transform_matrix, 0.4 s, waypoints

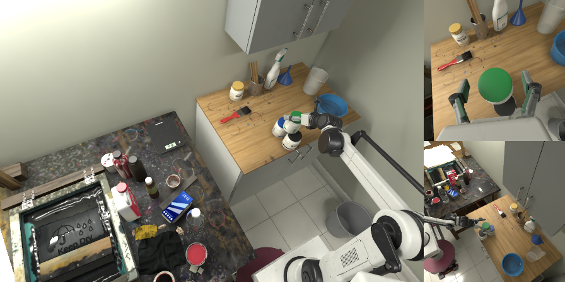R 678 -336 204, 70 -18 -69, -25 -97 0, 112. Base. Camera 242 457 1101, 45 -30 -84, -45 -89 7
matrix: 0.668 -0.251 0.701 0.678 -0.173 -0.968 -0.182 -0.336 0.724 0.000 -0.690 0.204; gripper: 0.112
base: 0.000 0.000 0.000

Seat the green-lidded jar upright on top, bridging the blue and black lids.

matrix: 0.669 -0.251 0.699 0.660 -0.173 -0.968 -0.182 -0.331 0.723 0.001 -0.691 0.225
